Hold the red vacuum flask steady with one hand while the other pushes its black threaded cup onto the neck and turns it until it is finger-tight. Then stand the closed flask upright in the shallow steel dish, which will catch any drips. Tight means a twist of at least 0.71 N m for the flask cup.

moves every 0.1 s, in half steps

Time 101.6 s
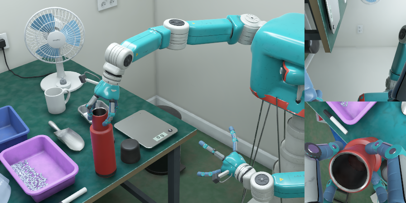C532 R454682518465590474569544558058t500469623i527500623m500540623r464500623e518639588 L548711510442500582442429459126t500592610i592500611m500408611r408500611e649695466

Rt500530484i456500468m500453475r548500470
hold
hold
Rt500527486
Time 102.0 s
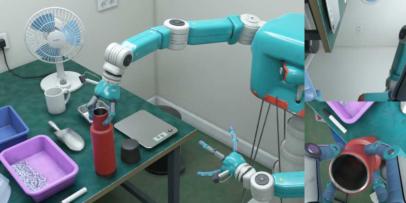C532 R454682518466591475570542558054t500471622i525500622m500538623r465500623e519639587 L548711510442500582442429459126t500592610i592500611m500408611r408500611e649695466

Rr547501472
R498494499
hold
R498494499i458501469m499454474r547501471
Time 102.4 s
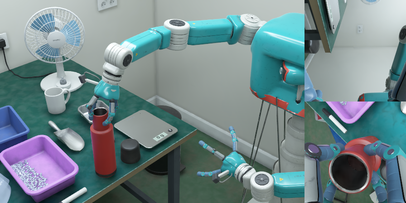C532 R454682518466591475570542558054t500471622i525500622m500538623r465500623e519639587 L548711510442500582442429459126t500592610i592500611m500408611r408500611e649695466

hold
hold
R498472499
R501448498i458501469m499454474r547501471
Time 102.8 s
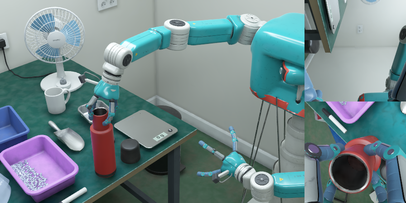C532 R454681518466591475570542558052t500472621i525500622m500537623r464500623e519639586 L547711510442500582442429459126t500592610i592500611m500408611r408500611e649695466

R507420501497496503500i458501469m499455475r546501472
R519410509499494502500t500525487i458501468m498457475r546501472
R541412517499492502500i458501469m498457476r547501472
R564428521500488500500i458501469m498457476r547501472
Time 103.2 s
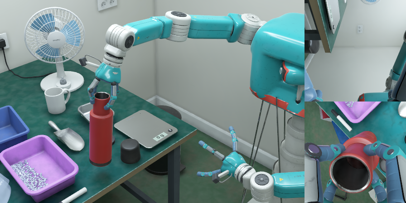C532 R458665518466590473567543561050t500472621i525500622m500536622r464500623e519631590 L548711510442500582442429459126t500592610i592500611m500408611r408500611e649695466

R584454528501486498500i458501469m498457476r547501472
R597476531501484498500i458501469m498457476r547501472
R602488532500484500500i458501469m498457476r547501471e489482580
R602490532500484500500i458501469m498457476r547502471e495484570
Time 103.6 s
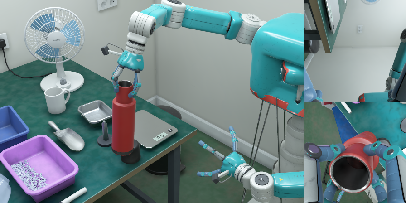C532 R477660525470591470559542569051t500472621i525500622m500536622r464500623e516626608 L547711510442500582442429459126t500592610i592500611m500408611r408500611e649695466

R602490532501484498500t500525488i458501469m497457476r547502471e500484558
R601492530501484498500i458501469m497457476r547502471
R601496524498486499500i458502469m497457475r547502471
R601500518498486499500i458502469m497457475r547502471
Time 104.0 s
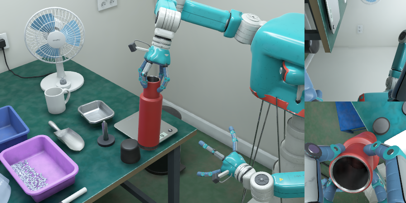C532 R499660531473591468551542575051t500472621i525500622m500536622r464500623e516623620 L548711510442500582442429459126t500592610i592500611m500408611r408500611e649695466

R600508507501484498500i458502469m497457475r547502471
R596516496501484498500i458502469m497457475r547502471
R590526485500486500500i458502469m497457475r547502471
R582532476498486499500i458502469m497456475r547502471
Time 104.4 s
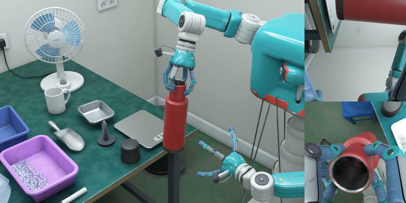C532 R520665530478591466543541581051t500472621i525500623m500536622r464500623e516623619 L548711510442500582442429459126t500592610i592500611m500408611r408500611e649695466

R576536468498490499500i458502470m497456475r547502471
R570536465500492500500i459502470m497456475r547502471
R558528473t500524488i459502469m497456474r547502470e504504453
R543518481i459502469m496456474r547502470e503500469
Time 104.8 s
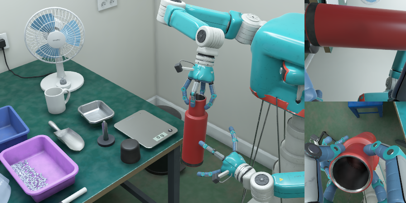C532 R535674523480592465538540584051t500472621i525500623m500536622r464500623e516626608 L548711510442500582442429459126t500592610i592500611m500408611r408500611e649695466

R523504491497500500500i459502470m496456475r547502471
Ri459502470m496456475r547502471
Ri459502470m496456475r547502471
Ri459502470m496456474r547502470
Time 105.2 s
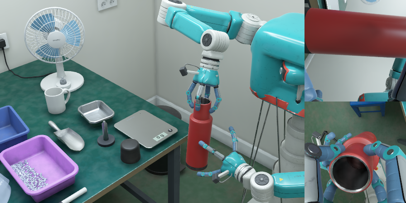C532 R537676521480591464538541583051t500472621i525500623m500536622r464500623e516626606 L548711510442500582442429459126t500592610i592500611m500408611r408500611e649695466

Ri459502470m496456474r547502470
Ri459502470m496456474r547502470
R503494503i459502470m496456474r547502470
R505494504t500524489i459502470m496456474r547502470
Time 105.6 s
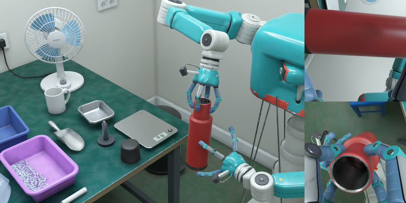C532 R537676521480591464538541583051t500472621i525500623m500536622r464500623e516626606 L548711510442500582442429459126t500592610i592500611m500408611r408500611e649695466

Ri459502471m496456474r547502471
Ri459502471m496456474r547502471
Ri459502471m496456474r547502470
Ri459502471m496456474r547502470
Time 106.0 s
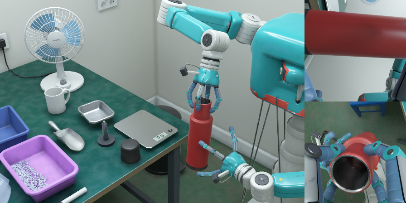C532 R537676522480591464538541583051t500472621i525500623m500536622r464500623e516626606 L548711510442500582442429459126t500592610i592500611m500408611r408500611e649695466

Ri459502471m496456474r547502470 L496498502t500492506i491500506m500509506r509500506
Ri459502471m496456474r547502470 L482500503t500488509i488500509m500512509r512500509
Ri460502471m495456474r547502470 L468500509t500489509
Ri460502471m495456474r547502470 L462500520t500489507i487500508m500513508r513500508
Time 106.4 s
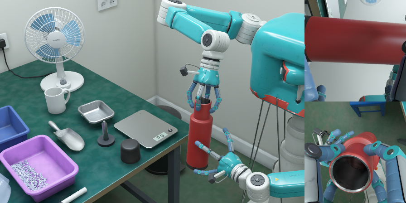C532 R537676522480591464538541583051t500472621i525500623m500536622r464500623e516626606 L544712510442500582442429459126t500582618i583500618m500417618r417500618e644694469

Ri460502471m495456473r547502470 L464500527t500488506i485500506m500515506r515500506
Ri460502471m495456473r547502470 L468498533t500489504i485500504m500515504r515500504
Ri460502472m495456474r547502470 L477498533500500500500t500492502i488500502m500512502r512500502
Ri460502472m495456474r547502470 L482496530t500495500i488500500m500512500r512500500
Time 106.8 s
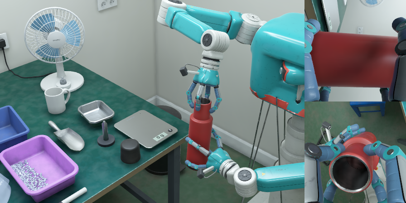C532 R537676522480591464538541583051t500472621i525500623m500536622r464500623e516626606 L536712517443500582442429460122t500569624i566500623m500434624r433500623e637693476

Ri460502472m495456474r547502470 L489496519t500497500i492500500m500511500r499500500
Rt499524489i460502472m495456473r547502469 Lt500496500i502500500m500511500
Rt499524489i460502472m495456473r547502469 Lt500490500m500511500
R503492503t499523489i460502472m495456473r547502470 Lt500490500m500499500
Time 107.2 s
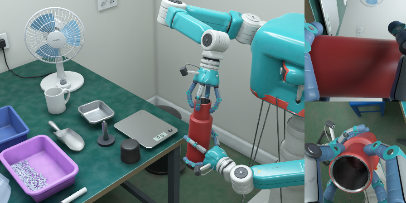C532 R537676521480591464538541583051t500472621i525500623m500536622r464500623e516626606 L535712519443500582442429460104t500563624i565500623m500446623r431500623e635693478

Rt499523489i460502472m495456473r547502470 Lt500490499
Ri460502472m495456473r547502469 Lt500493500
Ri460502472m495456473r547502469 Lt500494500
Rt499523490i460502473m495456474r547502470 Lt500495500
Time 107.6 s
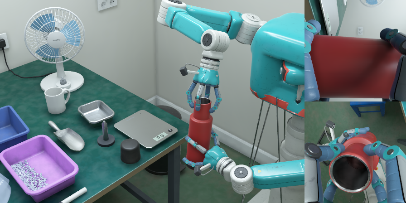C532 R537676522480591464538541583051t500472621i525500623m500536622r464500623e516626606 L535712519443500582442429459096t500552623i567500623m500443623r431500623e635693478

Rt499523490i461502473m495456473r547502470
Rt499523490i461502473m494456473r547502470 Lt500501500i491500502m500508500r510500502
Rt499523490i461502473m494456473r547502469 Lt500489500i468500502m500530498r533500503
Rt499523490i461502473m494456473r547502469 Lt500474496i448500495m500548489r554500497
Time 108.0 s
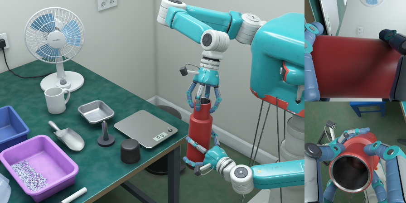C532 R537676522480591464538541583051t500472622i525500623m500536622r464500623e516626606 L535712519443500582442429460090t500551623i561500624m500447623r435500624e635693478

Rt499523490i461502473m494456473r547502469 Lt500467494i446500491m500550485r557500493
Rt499523490i461502473m494456473r547502469 Lt500468493r554500493
Rt499523490i461502473m494456473r547502469
Rt499523490i461502473m494456473r547502469 Li450501492r552501493
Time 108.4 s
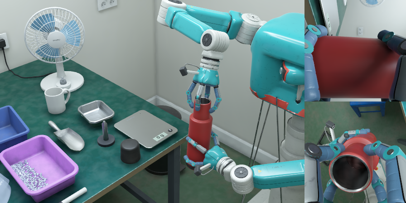C532 R537676522480591464538541583051t500471622i525500623m500536622r464500623e516626606 L535712519443500582443429460087t500549624i558500624m500449624r439500624e635693478

Rt499523490i461502474m494456473r547502469 Lt500469494i450501492r552501493
R503496503t500512496i478501490m498474491r528501489
Rt500501500i499500500m500499500r501500500 Li450501492r552501493
R503492503t500499500i501500500m500501500r499500500 Li450502492r552502493
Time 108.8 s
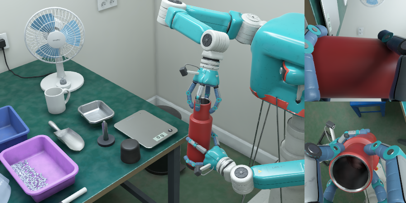C532 R537676521480591464538541583052t500471622i526500623m500536623r463500623e516626606 L535713519442500582442429460087t500550624i558500624m500449624r439500624e635693478

Rt500498500i502500500m500502500r498500500 Li450502492r552502493
R503482503t500497500i503500500m500503500r497500500 Li450502492r552502493
R503466503t500492500i512500499m500508500r493500500 Li450502492r552502493
R500446503502498501500t500481500i523500499m500516500r485500499 Li450503492r551503493
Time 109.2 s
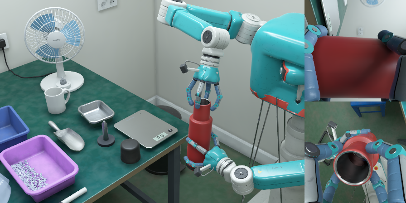C532 R537672522480591464538541583061t500466622i530500624m500540623r460500623e517624606 L535713519442500582442429459087t500550624i558500624m500449624r439500624e635693478

R493428505502496501500t500476501i528500500m500522501r479500500 Li450503492r551503493
R471432509507486504500t500472501i530500500m500527500r474500500 Li450503492r551503493
R437456517515470507500t500473499i529500498m500528495r473500496 Li450503492r551503493
R412480522521456510500t500482498i521500497m500519495r481500496 L500494503i450504492r551504493
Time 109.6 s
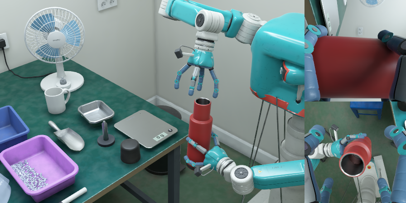C532 R530660523482592467526537589121t500434624i564500624m500569623r432500623e517620609 L535713519443500582442429459087t500550624i558500624m500449624r440500624e635693478

R404494523522446511500t500489498m500508498r491500498 L502494504501500498500i450504492r551504493
R405506521522442511500t500494498 L503494505i450504492r551504493
R409520522523440510500i502500499m500499501 L506496505504500498500i450504492r551504493
R412536522522440508500t500500499r501500500 L506496508505500497500i450504492r551504493
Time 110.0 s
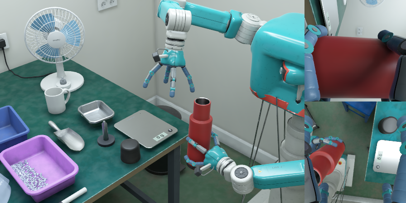C532 R509661528487596476484522596126t500422621i576500621m500577621r423500621e516624612 L535713520442499582441431458087t500550624i558500624m500449624r440500624e636694478

R418550519520440507500t500501500 L506494508505500497500i450505492r551505493
R427560517520440507500 L506494508504500495500i450505491r551505493
R436568516519438506500 L506494508504500495500i450505491r551505493
R442574516519438503500 L505494507504500498500i450505491r551505493
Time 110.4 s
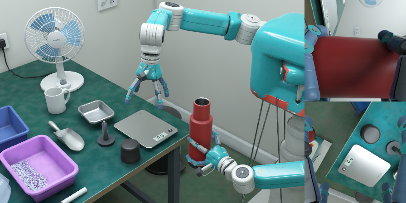C532 R492675532492599485442507581126t500423621i576500621m500577621r424500621e514632609 L536713521442498582439434455087t500550624i558500624m500449624r440500624e637695477

R446578514517438502500 L505494507i450505491r551505493
R451582511516440500500 L505494504501500498500i450505491r551505493
R460586510515440497500 Li450505491r550506493
R468588509514444496500 Li450506492m500547486r550506494
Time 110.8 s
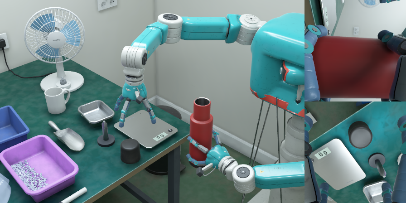C532 R481694534498600495412500547126t500423621i577500621m500577621r424500621e514641603 L537713522442497582439436454087t500550624i558500624m500449624r440500624e637695477

R476588506510456498500 Li450506492r550506494
R485576505506472500500 Li450506492r550506494
R490558505503486500500 Li450506492r550506494
R495534503 Li450506491r550506493
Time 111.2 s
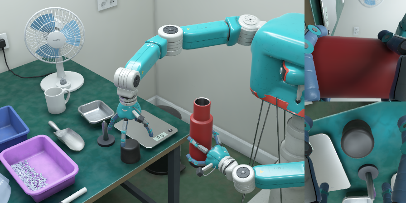C532 R477711535500600500403500526126t500423621i577500621m500577621r424500621e515650597 L537713522442497582439436454087t500550624i558500624m500449624r440500624e637695477

R499512502 Li450506491r550506493
Li450506491r550506493
Li450506491r550506493
Li450507491r550507493
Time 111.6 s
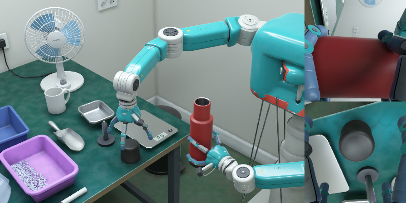C532 R477713535500600500403500525126t500423621i577500621m500577621r424500621e515651597 L537713522442497582439436454087t500550624i558500624m500449624r440500624e637695477

Li450507491r550507493
Li450507492m500546487r550507494
L502492501i450507492r550507494
Li450507492r550507494
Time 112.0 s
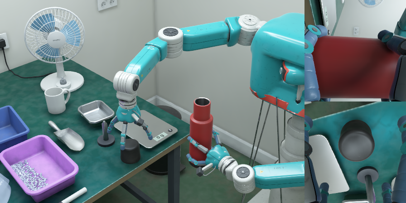C532 R477713535500600500403500525126t500423621i577500621m500577621r424500621e515651597 L537713522442497582439436454087t500550624i558500624m500449624r440500624e637695477

Li450507491r550507493
Li450507491r550507493
Li450507491r550507493
R502500501t500505502i497500502m500495502r503500502 Li450507491r550508493
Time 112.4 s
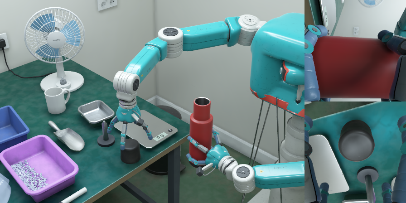C532 R477713535500600500403500525126t500423621i577500621m500577621r424500621e515651597 L537713522442497582439436454087t500550624i558500624m500449624r440500624e637695477

R502516501t500512502i489500502m500487502r511500502 Li450508491m500545487r550508493
R500536500t500512502i489500502r511500502 Li450508491r549508493
R498548499i490500501m500488501r511500501 Li450508491r549508493
R501554498t500506500i488500500m500488500r512500500 Li450508491r549508493
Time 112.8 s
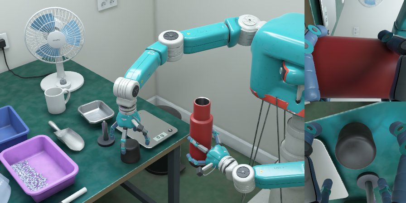C532 R476721535500600500403500526115t500436623i566500623m500564623r435500623e515655595 L537713522442497582439436454087t500550624i558500624m500449624r440500624e637695477

R501548498t500507500i488500500m500489500r512500500 Li450508492m500545488r549508494
R500538500t500507500i488500500m500489500r511500500 Li450508492r549508494
R502518501t500506500i488500500m500489500r512500500 Li450508491r549508493
Rt500506500i488500500m500488500r512500500 Li450508491r549508493
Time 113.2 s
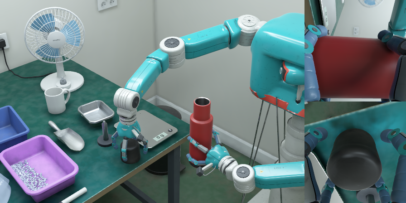C532 R476729535500600500403500526094t500444623i552500623m500551623r448500623e517660593 L537713522442497582439436454087t500550624i558500624m500449624r440500624e637695477

Rt500507500i488500500m500489500r512500500 Li450508491r549509493
Rt500508500i488500500m500488500r512500500 Li450509491m500544488r549509493
Rt500509500i488500500m500488500r512500500 Li450509491r549509493
Rt500509500i497500500m500500499r500500499 Li450509491r549509493
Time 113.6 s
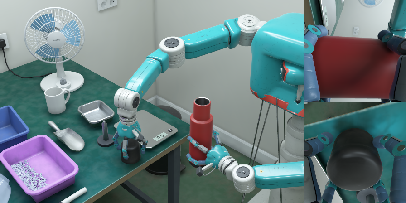C532 R476729535500600500403500526074t500453623i541500623m500540624r459500624e517660593 L537713522442497582439436454087t500550624i558500624m500449624r440500624e637695477

Rt500509500i501500500r499500500 Li450509491r549509493
Rt500512499m500501499 Li450509491r549509493
R502498501t500505499i491500498m500490499r509500499 Li450509492m500544489r549509494
Rt500517495i471500491m500469491r530500491 Li450509492r549509494
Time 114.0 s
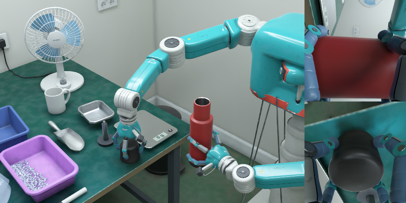C532 R476730535500600500403500525069t500461623i541500623m500543623r458500623e517660593 L537713522442497582439436454087t500550624i558500624m500449624r440500624e637695477

Rt500528489i456500480m500453478r545500479 Li450509491r549509494
Rt500532486i453500475m500450472r548501474 Li450509491m500543489r549510494
Rm500451473r547501475 Li450509491r549510493
Rt500531487i454501476r547501476 Li450510491r549510493
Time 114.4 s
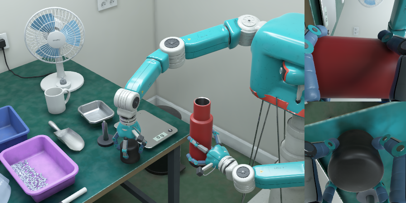C532 R476730535500600500403500525065t500462622i539500623m500540623r460500623e517660593 L537713522442497582439436454087t500549624i558500624m500449624r440500624e637695477

R502492501i454501476r547501476 Li450510491r549510493
R502472501i454501476r547501476 Li450510491r548510493
R503448500498498499500i454501476r547501476 Li450510491r548510493
R506422500498488499500i454501476r547502476 Li450510491r548510493
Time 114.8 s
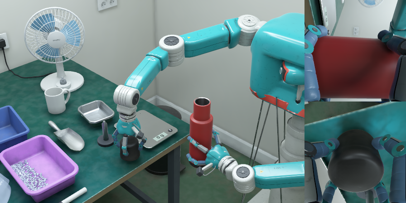C532 R476725535500600500403500525065t500462622i539500623m500540623r460500623e516657594 L537713522442497582439436454087t500549624i558500624m500449624r440500624e637695477

R511402499500476500500i454502476m499451474r547502476 Li450510491r548510494
R521394497500460500500i454502476m499451474r547502476 Li450510491r548510494
R531396495500446500500i454502476m499451474r547502476 Li450510491m500542490r548511494
R539398492500438500500i454502476m499451474r547502476 Li450510491r548511494
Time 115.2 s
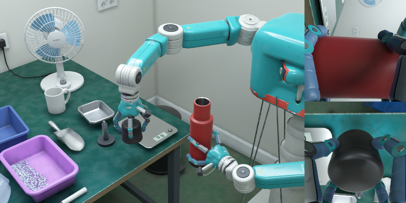C532 R480703534500600500400500496065t500462622i539500623m500540623r460500623e514647598 L537713522442497582439436454087t500549624i558500624m500449624r440500624e637695477

R547402488501438498500i454502476m499451474r547502476 Li450511491r548511494
R554406486501438498500i454502476m499451474r547503476 Li450511491r548511494
R557408486500438500500i454503476m499451474r547503476 Li450511491r548511494
R557406486500438500500i454503475m499451473r547503475e510452495 Li450511491r548511494
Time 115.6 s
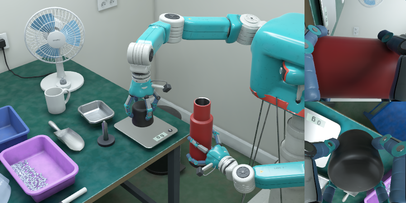C532 R491683530500600500413500450065t500462622i539500623m500540623r460500623e515637599 L537713522442497582439436454087t500549624i557500624m500449624r440500624e637695477

R557408486501438498500i454503475m499451473r547503475e513452491 Li450511491r548511494
R559408487501436498500i454503476m499451474r547503476 Li450511491r548511494
R560410486501436498500i454503476m499451474r547504476 Li450511491r548511494
R567418484500440500500i454503475m499451473r547504475 Li450511491m500541491r548511494
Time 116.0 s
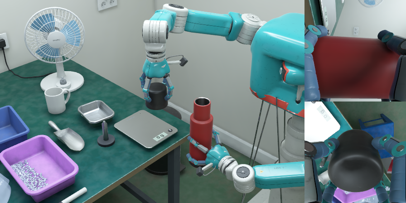C532 R503664527501600500446501416065t500462622i539500623m500540623r460500623e518627596 L537713522442497582439436454087t500549624i557500624m500449624r440500624e637695477

R575430480500442500500i454503475m499451473r547504475 Li450511491r548512494
R581454480500444500500i454504476m499451474r547504476 Li450511491r548512494
R585474478501448498500i454504476m498451474r547504475 Li450512491r548512494
R583492477501460498500i454504476m498451474r547504475 Li450512491r548512494
